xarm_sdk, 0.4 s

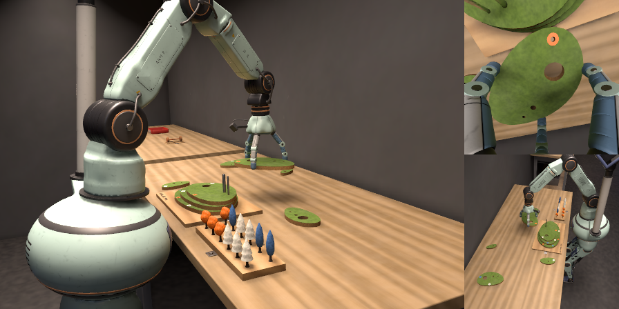R 465 166 119, 1 0 -100, 74 67 1, 138, tips 0 -79 147, 66 38 147, -65 38 147. Base. Camera -152 -1023 397, 39 90 -19, 92 -40 -4
arm.set_servo_cartesian([465.2, 165.8, 118.5, 179.4, 0.3, 132.4])
arm.set_gripper_position(824)
arm.move_thumb(0.0, -78.8, 147.0)
arm.move_index(65.8, 38.4, 147.2)
arm.move_middle(-65.4, 38.2, 147.2)
base.move(0.0, 0.0, 0.0)

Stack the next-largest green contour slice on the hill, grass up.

arm.set_servo_cartesian([350.5, 178.1, 118.6, 179.9, 0.0, 107.6])
arm.set_gripper_position(736)
arm.move_thumb(0.0, -69.3, 149.0)
arm.move_index(55.6, 30.7, 150.3)
arm.move_middle(-55.3, 29.3, 150.1)
